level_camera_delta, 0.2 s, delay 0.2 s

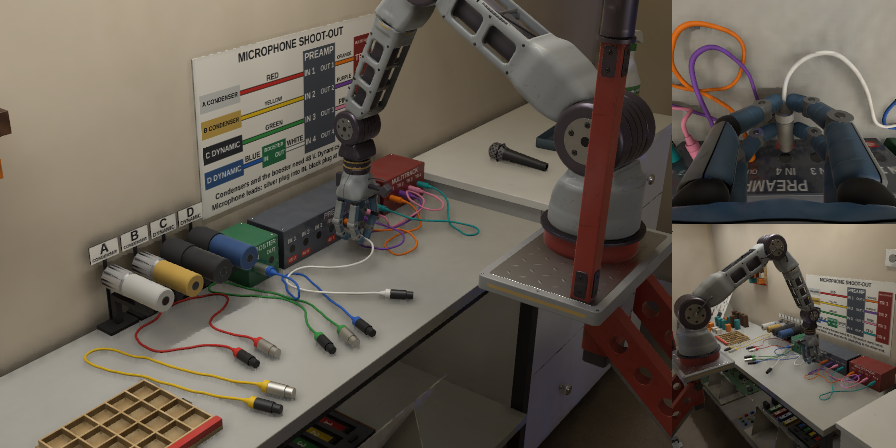R 45 816 1766, 1 100 0, -62 0 -78, 2, tips 19 -8 146, 18 10 146, -18 16 146, -18 -14 146. Base. Camera 866, 0 41 91, 100 0 0

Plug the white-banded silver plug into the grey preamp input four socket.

R498502501500500500498t500522487i500468480m500468483r500532482
